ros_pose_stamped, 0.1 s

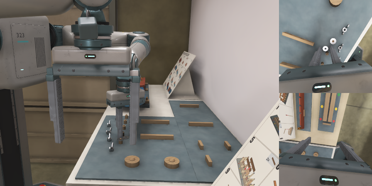R 641 -420 176, 0 0 -100, -96 -28 0, 128. L 564 -59 12, 0 0 -100, -70 -72 0, 34. Base. Camera 837 -777 360, -29 93 -24, 95 30 2
right_pose: {position: {x: 0.6414, y: -0.4202, z: 0.1762}, orientation: {x: -0.798, y: 0.602, z: -0.001, w: 0.001}}
right_gripper: {position: 0.1278}
left_pose: {position: {x: 0.5640, y: -0.0586, z: 0.0120}, orientation: {x: 0.926, y: -0.377, z: 0.000, w: 0.000}}
left_gripper: {position: 0.0345}
base: {forward: 0.0000, left: 0.0000, turn_left: 0.000}

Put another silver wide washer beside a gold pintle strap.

right_pose: {position: {x: 0.6415, y: -0.4203, z: 0.1760}, orientation: {x: -0.798, y: 0.602, z: -0.002, w: 0.000}}
left_pose: {position: {x: 0.5646, y: -0.0585, z: 0.0110}, orientation: {x: 0.928, y: -0.373, z: -0.001, w: 0.000}}
left_gripper: {position: 0.0005}
base: {forward: -0.0001, left: 0.0000, turn_left: 0.000}
